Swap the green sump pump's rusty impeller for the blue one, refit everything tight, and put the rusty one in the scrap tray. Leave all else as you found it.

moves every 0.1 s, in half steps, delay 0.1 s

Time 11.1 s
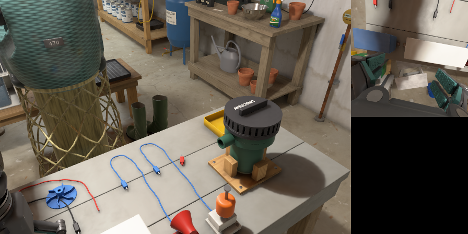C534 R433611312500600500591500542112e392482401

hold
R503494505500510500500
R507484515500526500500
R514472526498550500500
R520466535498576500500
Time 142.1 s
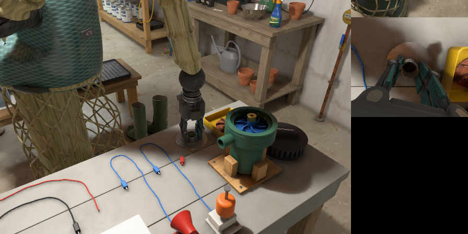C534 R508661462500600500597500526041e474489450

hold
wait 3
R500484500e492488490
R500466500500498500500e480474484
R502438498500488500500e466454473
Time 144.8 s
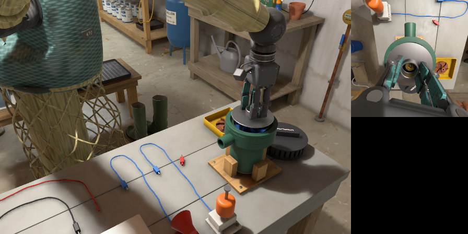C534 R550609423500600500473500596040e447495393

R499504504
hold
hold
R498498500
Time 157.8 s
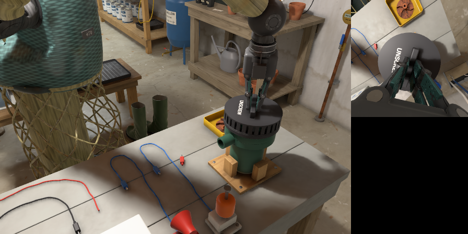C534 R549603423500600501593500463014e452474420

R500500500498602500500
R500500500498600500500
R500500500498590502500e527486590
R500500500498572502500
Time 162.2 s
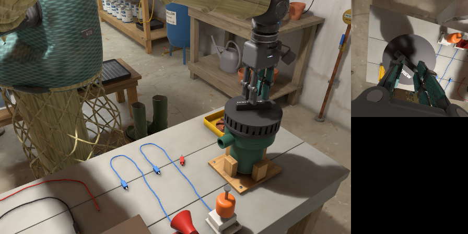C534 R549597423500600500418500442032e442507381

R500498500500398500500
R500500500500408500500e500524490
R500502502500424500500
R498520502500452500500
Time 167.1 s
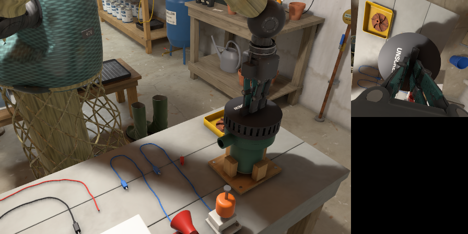C534 R549604423501600501550500414014e456471432

R500500502498538502500e514496546
R500500502498526502500e513498544
R500500500498516502500
hold
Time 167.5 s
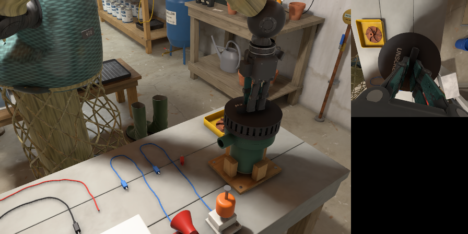C534 R549604423501600500526500403014e458470440

hold
R500500500498508500500
R500500502498502500531
R500500502500500502500
hold
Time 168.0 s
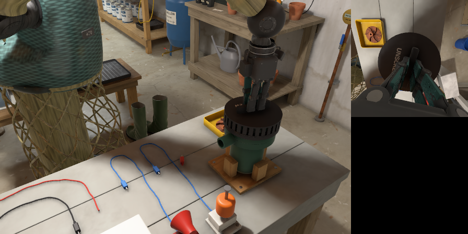C534 R549604423501600500526500403014e458470440

hold
R500498500498502500504
R500484500
R498468500500502500530
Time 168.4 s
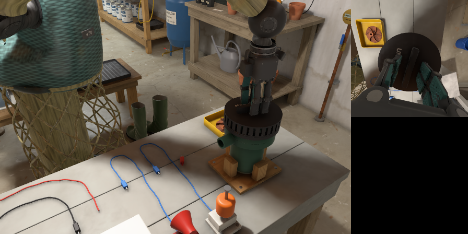C534 R549604423500600500525500403048e458470441

R498446500
R498430500500500500540
R500420500500500500531
R500424502
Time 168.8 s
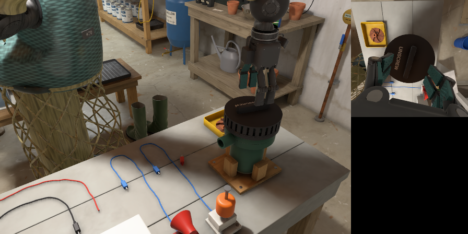C534 R549593423500600500525500403091e454464443

R500440500e478476501
R500460500e485486497
R502482500
hold
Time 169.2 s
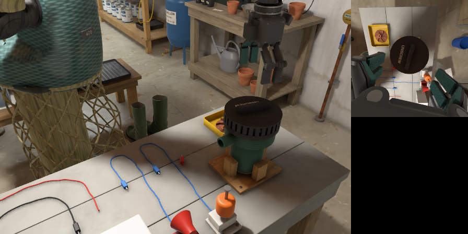C534 R549580423500600500524500403112e449459444

R500500502
hold
hold
hold
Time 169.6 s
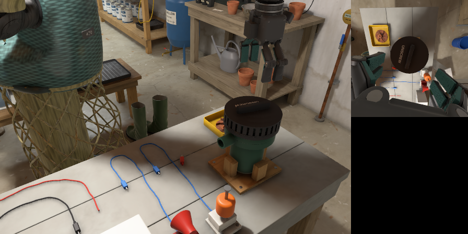C534 R549579424500600500525500403112e449459444

hold
hold
hold
hold
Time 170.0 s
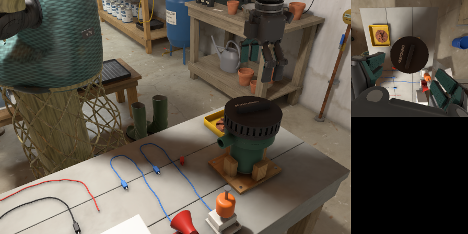C534 R549579424500600500525500403112e449459444

hold
hold
hold
hold
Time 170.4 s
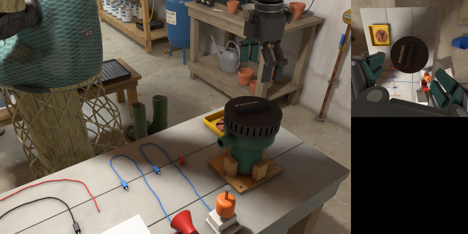C534 R549579424500600500525500403112e449459444

done
